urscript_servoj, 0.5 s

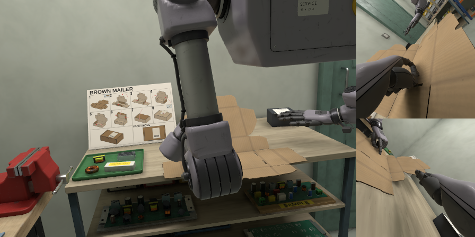R joints -6 34 95 99 -49 -87, 473 -290 898, 47 34 -82, 39 75 54, 29, tips 56 104 74, 30 144 97, 5 153 102, -20 144 97, -44 122 86. L joints -20 -4 113 46 -56 -81, 381 120 841, 42 -15 -90, -45 82 -35, 0, tips 33 -78 94, 26 -110 121, 5 -40 64, -11 -37 59, -27 -36 54. Torso joints 556. Base. Camera -490 296 1268, 96 -9 -25, -12 -99 -8
servoj([-0.0965, 0.5920, 1.6660, 1.7264, -0.8575, -1.5226]) # right
rq_move(177) # right
set_thumb([0.056, 0.104, 0.074]) # right
set_index([0.030, 0.144, 0.097]) # right
set_middle([0.005, 0.153, 0.102]) # right
set_ring([-0.020, 0.144, 0.097]) # right
set_little([-0.044, 0.122, 0.086]) # right
servoj([-0.3467, -0.0779, 1.9675, 0.7963, -0.9712, -1.4086]) # left
rq_move(255) # left
set_thumb([0.033, -0.078, 0.094]) # left
set_index([0.026, -0.110, 0.121]) # left
set_middle([0.005, -0.040, 0.064]) # left
set_ring([-0.011, -0.037, 0.059]) # left
set_little([-0.027, -0.036, 0.054]) # left
set_torso([0.556])
set_base([0.000, 0.000, 0.0000])

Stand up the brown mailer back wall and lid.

servoj([-0.4003, 0.7397, 1.8594, 1.9855, -0.5827, -1.6555]) # right
rq_move(175) # right
set_index([0.030, 0.143, 0.097]) # right
set_middle([0.005, 0.154, 0.102]) # right
set_ring([-0.020, 0.144, 0.098]) # right
servoj([-0.3510, -0.0856, 1.9609, 0.7702, -0.9674, -1.4129]) # left
set_thumb([0.033, -0.076, 0.096]) # left
set_index([0.026, -0.098, 0.125]) # left
set_ring([-0.011, -0.037, 0.060]) # left
set_little([-0.026, -0.036, 0.055]) # left
